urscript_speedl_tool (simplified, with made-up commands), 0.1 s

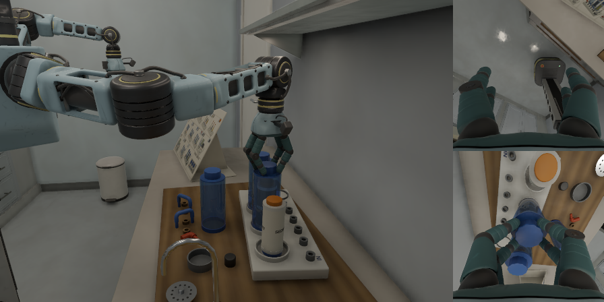R 100 257 658, 0 100 0, -95 0 -30, 25, tips 19 -20 131, 19 21 131, -19 24 131, -19 -21 131. L -467 145 1261, 0 100 0, 67 0 -74, 112, tips 19 66 131, 19 -66 131, -19 -66 131, -19 66 131. Base. Camera 470, 0 32 95, 100 0 0

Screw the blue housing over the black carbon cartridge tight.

right: speedl(in_tool([0.000, 0.000, 0.000, 0.00, 0.00, 2.07]), a=5)
right: rq_move(241)
right: set_thumb([0.000, 0.035, -0.021])
right: set_index([0.000, -0.058, -0.030])
right: set_middle([0.000, -0.063, -0.031])
right: set_ring([0.000, 0.066, -0.030])
left: speedl(in_tool([0.000, 0.000, 0.000, 0.00, 0.00, 0.00]), a=5)
left: rq_move(0)
left: set_thumb([0.000, 0.000, 0.000])
left: set_index([0.000, 0.000, 0.000])
left: set_middle([0.000, 0.000, 0.000])
left: set_ring([0.000, 0.000, 0.000])
set_base([0.000, 0.000, 0.00])
